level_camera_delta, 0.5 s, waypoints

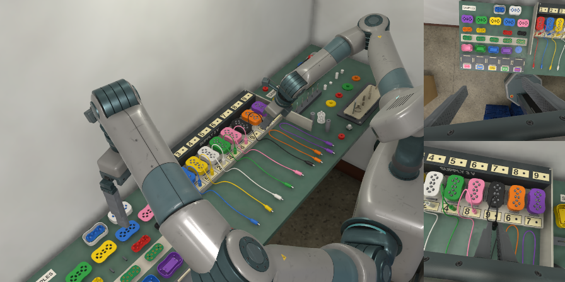R 128 1160 1248, -32 91 27, 65 0 76, 11. L -196 742 590, 0 100 0, 48 0 88, 128. Base. Camera 1264, -5 70 71, 100 7 0

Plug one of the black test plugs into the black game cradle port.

R477538525526499531489 B500500500
